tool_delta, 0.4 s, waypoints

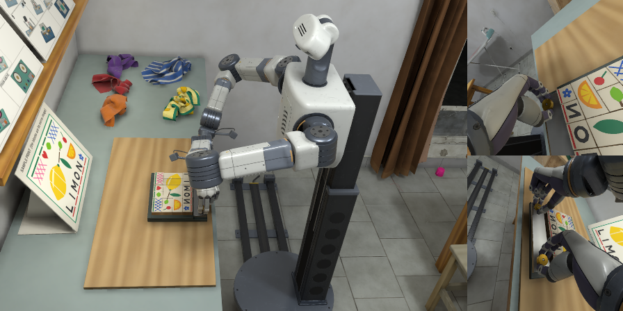R -39 1176 1404, 0 100 0, -39 0 -92, 19, tips 16 30 124, 24 63 126, 6 63 125, -11 43 56, -22 42 51. L -26 1177 1234, 0 100 0, -24 0 97, 19, tips 14 -29 124, 24 -63 125, 7 -63 125, -10 -43 56, -22 -42 51. Base. Camera 2029, 4 61 79, 100 -7 0

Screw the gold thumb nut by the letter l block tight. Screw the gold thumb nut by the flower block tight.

R500499496500501485506t500497500i500503500m500503500r500500500l501499501 L501501495500500485507t500503500i500497500m500497500r500500500l500500500 B500500500
